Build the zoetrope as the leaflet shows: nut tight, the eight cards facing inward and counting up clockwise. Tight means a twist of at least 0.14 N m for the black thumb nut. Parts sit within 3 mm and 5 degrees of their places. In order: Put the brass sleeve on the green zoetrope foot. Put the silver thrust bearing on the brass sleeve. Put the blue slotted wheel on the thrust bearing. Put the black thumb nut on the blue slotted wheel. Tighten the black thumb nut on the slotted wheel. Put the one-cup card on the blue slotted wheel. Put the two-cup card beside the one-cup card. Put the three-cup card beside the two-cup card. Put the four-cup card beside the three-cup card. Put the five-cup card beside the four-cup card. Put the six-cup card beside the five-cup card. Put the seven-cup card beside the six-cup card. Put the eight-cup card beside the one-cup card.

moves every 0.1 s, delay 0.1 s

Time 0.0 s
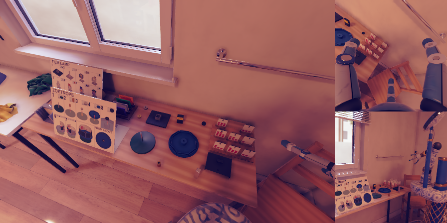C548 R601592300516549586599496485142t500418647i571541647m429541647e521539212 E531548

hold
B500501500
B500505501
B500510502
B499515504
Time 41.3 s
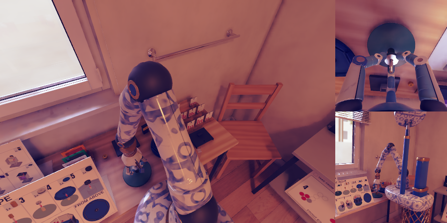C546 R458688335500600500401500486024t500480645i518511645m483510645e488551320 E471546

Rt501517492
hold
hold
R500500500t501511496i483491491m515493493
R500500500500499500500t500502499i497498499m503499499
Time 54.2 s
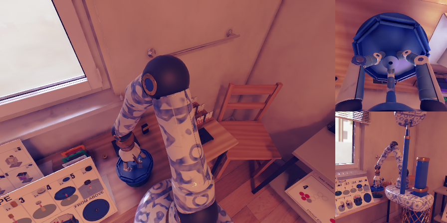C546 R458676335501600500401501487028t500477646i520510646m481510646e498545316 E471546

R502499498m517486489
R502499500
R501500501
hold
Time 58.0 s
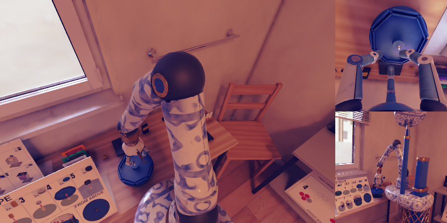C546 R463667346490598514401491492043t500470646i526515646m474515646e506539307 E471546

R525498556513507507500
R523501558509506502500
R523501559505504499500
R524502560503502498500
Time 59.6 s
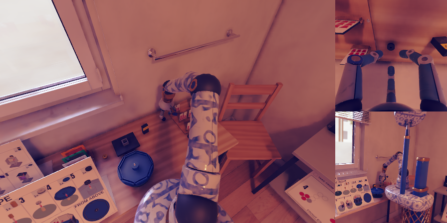C546 R495683423489597521401490494043t500470646i526515646m474515646e528577348 E471546

hold
R500501499
hold
R499501501499499500500
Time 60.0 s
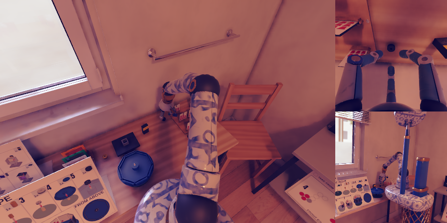C546 R495684423489597522401490494043t500470646i526515646m474515646e528577348 E471546

R497506506496499498500
R495513511491500496500
R495521512486500493500
R495526510485500492500
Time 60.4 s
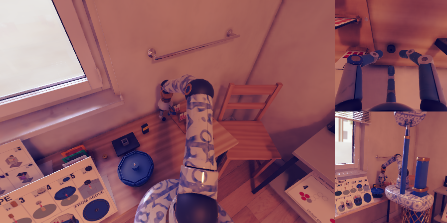C546 R493689426494599509400495494043t500470646i526515646m474515646e522589354 E471546

R497526505490500494500
R499522501
R500514500
R500508500
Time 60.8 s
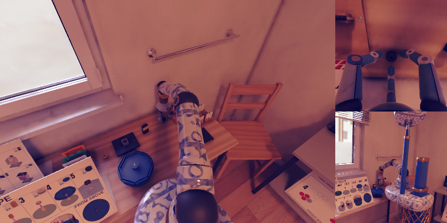C546 R492699427500600499400500494043t500470646i526515646m474515646e516602357 E471546

R500505500
hold
hold
hold
hold
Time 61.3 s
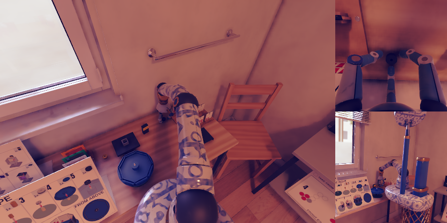C546 R492700427500600500400500494043t500470646i526515646m474515646e516603357 E471546

R500501500
R500502500
R500503500
R500503500
R500502500
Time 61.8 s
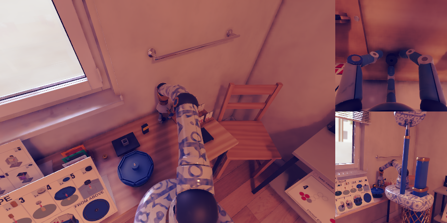C546 R492701427500600500400500494043t500470646i526515646m474515646e516604358 E471546

R500500500
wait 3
Rm499500501
hold
Rt500502500i498499500m501499500
R500500499t500508500i493496500m506496500
Rt500511500i490495500m510494500
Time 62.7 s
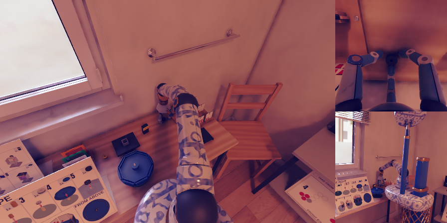C546 R492701427500600500400500494039t500473646i524514646m476514646e516603358 E471546

Rt500506500i495497500m505497500
Rt500508497i489494495m511494495
Rt500515493i480488489m520489489
Rt500520490i474485484m526485484
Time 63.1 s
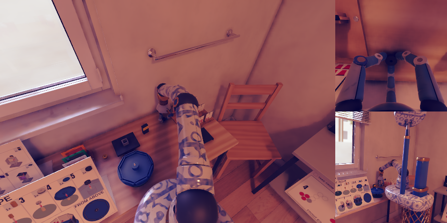C546 R492701427500600500400500494022t500481645i516509645m483509645e516603358 E471546

Ri476486485m524487485
Rm523487486
hold
hold
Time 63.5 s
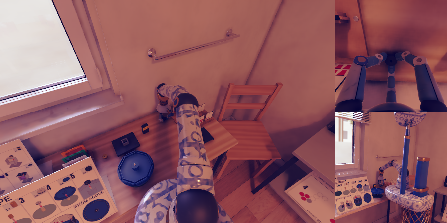C546 R492701427500600500400500494020t500481645i516509645m484509645e516603358 E471546

R500491500
R501481500501500501500
R501470498507499503500
R502461495514496506500
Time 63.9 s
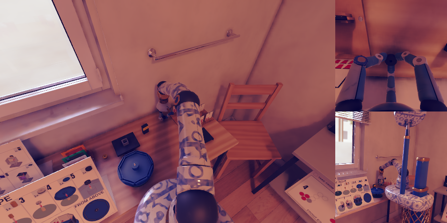C546 R493694427498600505400498494020t500481645i516509645m484509645e519595355 E471546

R502452487520490509500
R500448479523484509500
R493451468517478503500
R486460459509474495500
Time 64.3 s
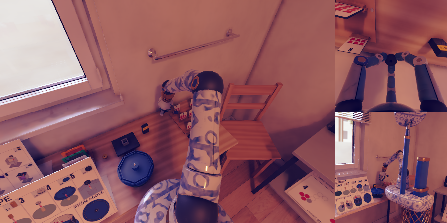C546 R491673419484594531405494470020t500481645i515509645m484509645e530566341 E471546

R481476451505470490500
R479489445504467487500
R478497444504466486500t500520490i478486486m522486486
R478500444503465486500
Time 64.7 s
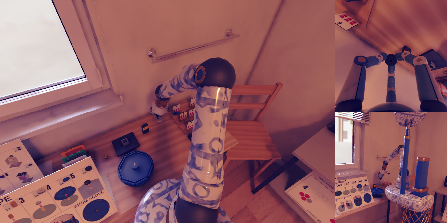C546 R483666397486594532429514431020t500482645i516509645m484509645e525551327 E471546

R479500445503464486500
R480500446502464487500
R480500447502464489500
R481501447502463491500
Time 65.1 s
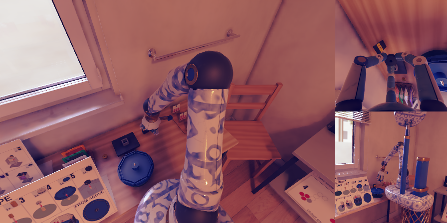C546 R474666373487594530478527406020t500482645i516509645m484508645e519544317 E471546

R481501447501463492500
R482501448500464492500
R482500454498467492500
R483500460495471491500e509505509
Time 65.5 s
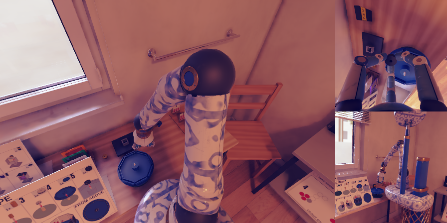C546 R466665351485596524531528409020t500482645i516509645m484508645e517540310 E471546

R484501469490477490500i478485486e511513525
R486501477487482489500e508519533
R487504480488485490500e501521533
R489507482490487492500e494520529
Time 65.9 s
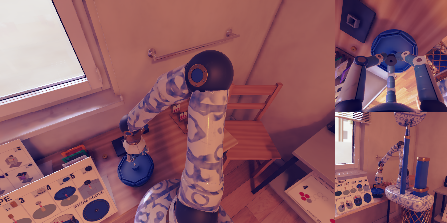C546 R461666338495600506559508420020t500482646i516509645m484508645e519546321 E471546

R492511488494490495500
R496514494497494498500
R499512498
R500508500
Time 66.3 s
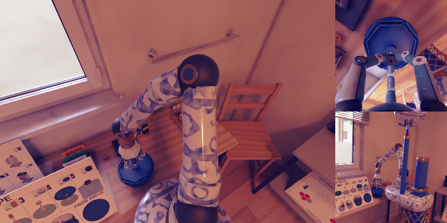C546 R459672335500600500567500426020t500482646i516509645m484508645e516551328 E471546

R500504500
hold
R500500500
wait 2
R500501499
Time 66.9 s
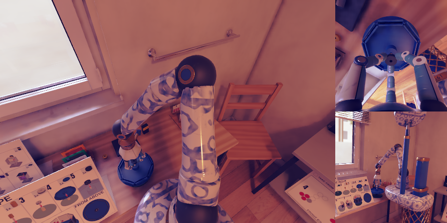C546 R459673335500600500567500426020t500482646i516509645m484508645e515552329 E471546

R500502498
R500504499
R500505500
R500505500
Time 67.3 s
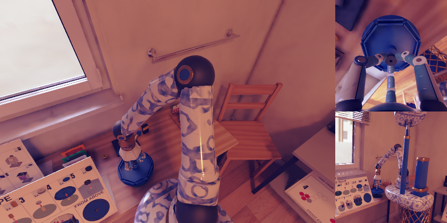C546 R458675334500600500567500426020t500482646i516509645m484508645e514552329 E471546

R500505500t500520489i478484485
R500504500
R500503500
R500503500
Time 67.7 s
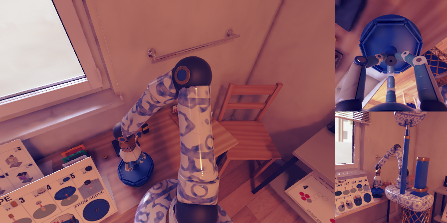C546 R458677334500600500567500426020t500482645i516508645m484508645e513553330 E471546

R500503500
R500502500
R501503500
hold
R500499500
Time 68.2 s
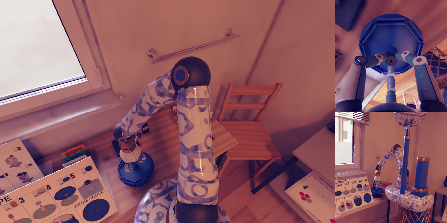C546 R458677334499600500567501426020t500482645i516508645m484509645e512554331 E471546

hold
hold
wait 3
R501500500500522499500t500518490i480486487m520487488
R500500500500544499500t500516492i482487489m517489490
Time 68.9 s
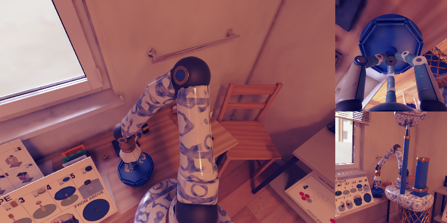C546 R458677334500600500564500423020t500482645i516508645m484509645e511553329 E471546

R500500500500552500500t500514493i485489491m514490492
R501500500500552500500t500513494i486490492m513491493
R500500500500552500500i487491493m512491494
R500501500500552500500t500512494i488491493m511492494
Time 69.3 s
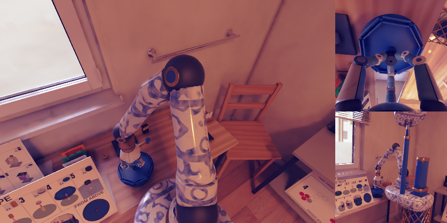C546 R458677334500600500492500400021t500481645i517508645m484509645e506549324 E471546

R501501500500552500500t500512495i488492494m510492495
R500500500499552499500t500511495
R500500500499553499500i489492494
R501501500500553500500
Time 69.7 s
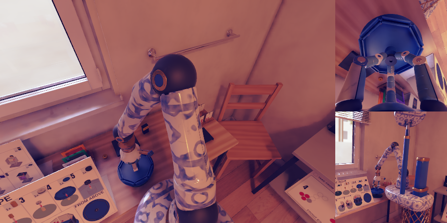C546 R458677334500600499424500435021t500481646i517508646m483508646e500547319 E471546

R501501500501552500500m510493495
R500500500500552500500
R500500500500552500500
R501501500500552499500
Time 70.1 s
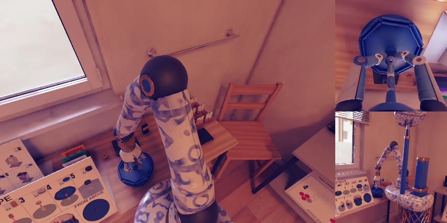C546 R458677335499600500400499509021t500481645i517508646m484509646e495545313 E471546

R501501500500552499500
R500500500500552500500
R500500499500552500500
R500501499500552500500
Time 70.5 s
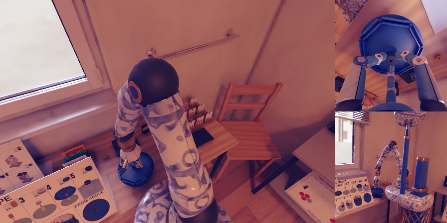C546 R458677335500600500437500577022t500481645i517508646m484509646e490544309 E471546

R501501500500552500500i489493494m509492495
R501500500500552499500
R500500499500552499500
R500501499501552499500
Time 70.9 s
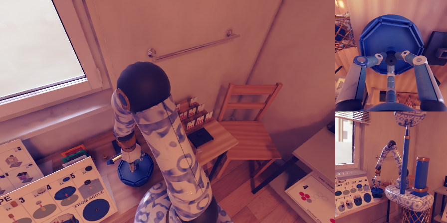C546 R458677335500600500510500599022t500481645i517508646m484509646e486544305 E471546

R500501499501552500500
R500500500500552500500
R501500500500552500500
R500501499500552499500
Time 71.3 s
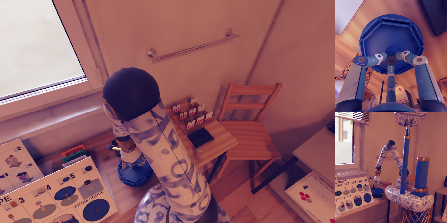C546 R458677335500600500578500563022t500481645i517508646m484508646e482544300 E471546

R500501499500552499500
R500500500500552499500e491502492
R500500499500552499500
R501501499501552499500
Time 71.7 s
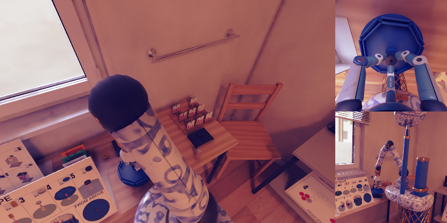C546 R458677334500600500599500489022t500481645i517508646m484508646e477545296 E471546

R501501499501552499500
R500500499500548500500
R501500500500530500500
Rt500510496i488494495
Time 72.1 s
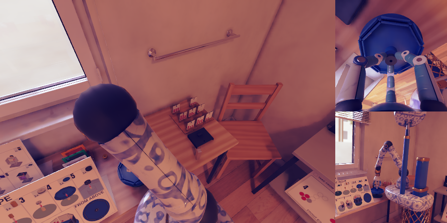C546 R458677334500600500567500426022t500481645i517508645m484508646e473546292 E471546

hold
hold
Rt500506498i495497498m505497498
Rt500501500i501500500m501500500
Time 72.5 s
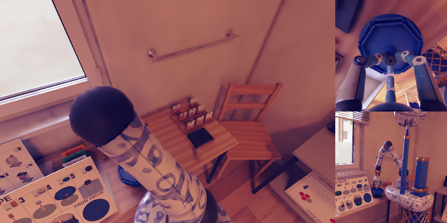C546 R458677334500600500564500423022t500480646i517509646m483508646e473546292 E471546

Rt500499500m500501500
R500501499t500499500i502501500m499501500
Rt500498499i502501499m498501499
Rt500498499i503501499
Rt500498499i502501500m498501500
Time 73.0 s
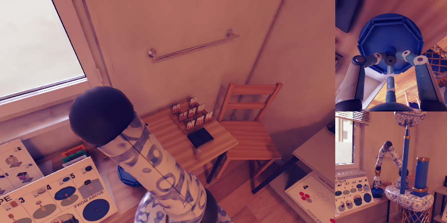C546 R458677334500600500565500424028t500477646i519510645m481509645e473546292 E471546

hold
R500500501500489500500t500499501i502502501m498502501
R500500501500468500500t500499501m498503501
R500499500500452500500t500499501i502502501
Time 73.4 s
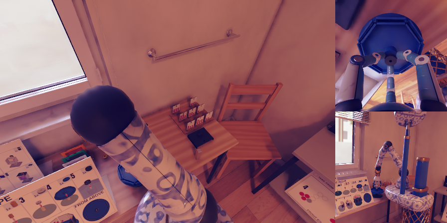C546 R458677334501600500580500440032t500475646i521511646m479511646e474546293 E471546

R501499500500447500500t500499500
R501500500499448501500t500499500m499501500
R500500501499448501500
R500499500500447501500
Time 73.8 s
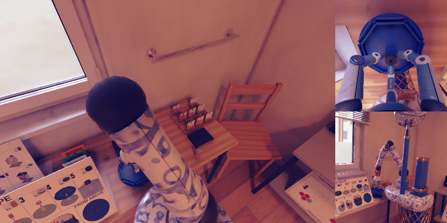C546 R458677334500600500599500515035t500474646i522512647m478513647e479545298 E471546

R500499500500448500500
R500500500500448500500
R500500500500448501500
R501500500499448501500
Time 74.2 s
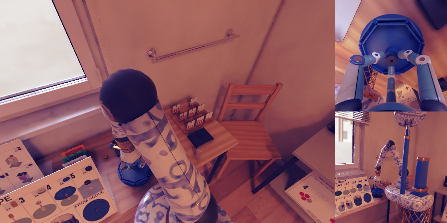C546 R459677334500600501559499581035t500474646i522512647m478513646e484544302 E471546

R501499500499448500500
R500500501500448500500
R500500500500448500500
R500500500499448500500
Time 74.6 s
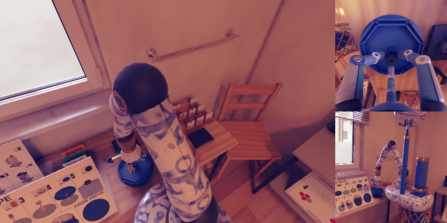C546 R459677334500600501484499599035t500474646i522512647m478513646e488544306 E471546

R500500500499447500500
R500500500500447501500
R500499500500448501500
R500499501500448500500e513502513
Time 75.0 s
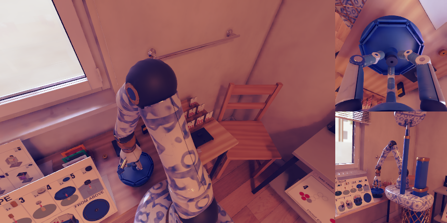C546 R459677334499600500418499557035t500474646i522512647m478513646e492544310 E471546

R500500501500448500500
R500500500499448500500
R501500499499448500500
R500500500500448500500
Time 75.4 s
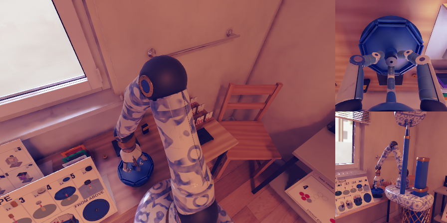C546 R459677334500600500402500482035t500474646i522512647m478513646e498545316 E471546

R500500500500448500500
R500500500500448500500
R501500501500448500500
R501500500500448500500
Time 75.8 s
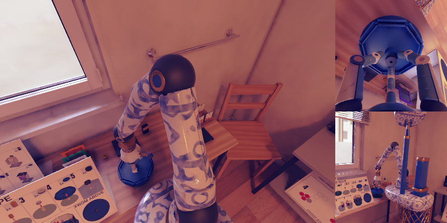C546 R459677334500600500444500417035t500474646i522512647m478513646e503547321 E471546

R500500500499448501500
R500500500499448500500
R500500501500448500500
R500500500500448500500
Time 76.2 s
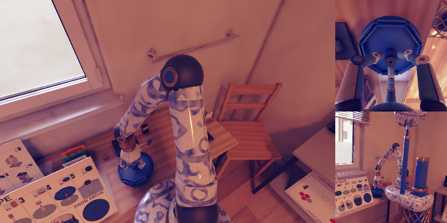C546 R459677335501600500520499402035t500474646i522512647m478513646e508551327 E471546

R500500500500447500500
R500500500500459501500
R500500500500481501500
hold
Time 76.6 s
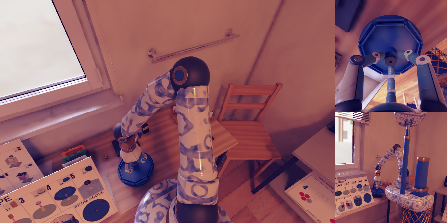C546 R459677335500600500570500428035t500474646i522512647m478513646e512554331 E471546

hold
Rt500502500i497499500m502499500
Rt500504500i495498500m504498500
Rt500504500
Rt500504500i496497500m504498500
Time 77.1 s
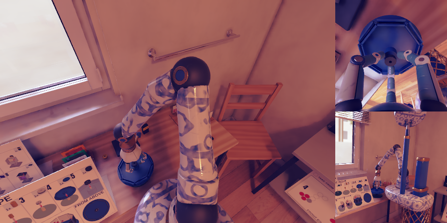C546 R459677335500600500570500428030t500477646i519511647m480512647e512554331 E471546

Rt500504500i496498500m504498500
Rt500504500m504498500
Rt500502499i497498498m504498498
Rt500505497i493496496m508495496
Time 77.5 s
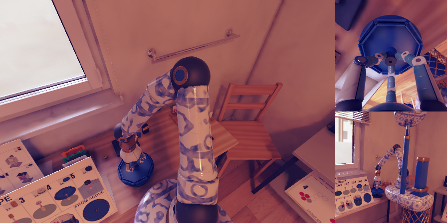C546 R459677335500600500570500428024t500480647i516509647m482511647e512554331 E471546

R501500500500503500500t500507497i491494495m510494495
R500499500500522500500t500507497e497497497
R500499500500542500500i492495496m509494495
R500499500500551500500t500507497i491496496m509493495
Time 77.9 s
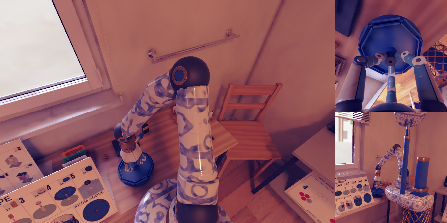C546 R459678334500600500543500410022t500480646i515508646m483511646e511552329 E471546

R501499500500552500500t500508496i490495495m510492494
R501499500500553500500t500509496i488494494m511491494
R500499500500553499500m512491493
R501499500500553499500i489493494
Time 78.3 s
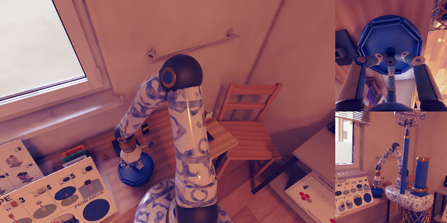C546 R459678334500600500466500406021t500481646i515509646m483510646e505549323 E471546

R501499501500552500500
R501499501500552500500
R501499501500553500500
R501499500500553499500
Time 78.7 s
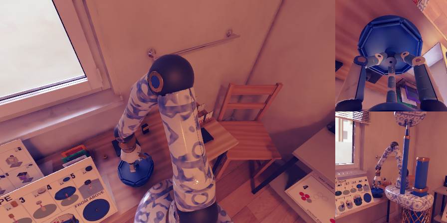C546 R459678334499600500409499459021t500481646i515509646m484511646e499546318 E471546

R502499500500552499500m511489493
R502499500500552500500
R502499500500553500500
R502499500500553499500
